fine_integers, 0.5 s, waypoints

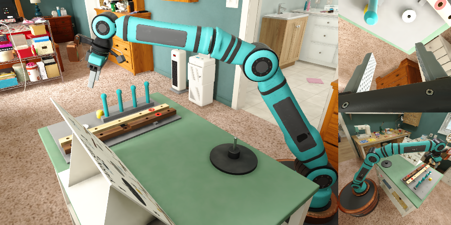R 648 -734 207, 22 -30 -93, 76 65 -3, 61. Camera 1105 103 555, -63 -60 -48, -68 73 -3
64778,-73395,20705,11532,25421,-2661,6098

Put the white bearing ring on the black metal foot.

71744,-75042,10829,12954,24057,-2994,5798
